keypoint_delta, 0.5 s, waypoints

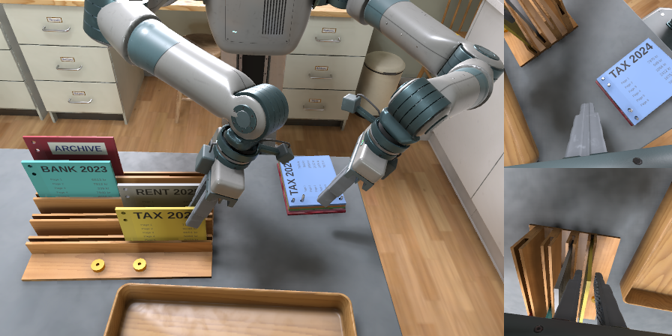R -80 558 430, -40 92 -2, 4 0 -100, 21. L 175 566 486, -37 93 6, 40 10 91, 0. Base. Camera 1479, 3 71 71, 100 -5 0

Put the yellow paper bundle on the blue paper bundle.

R500490500502500480500500522 L500500500502501504498500496 B500500500
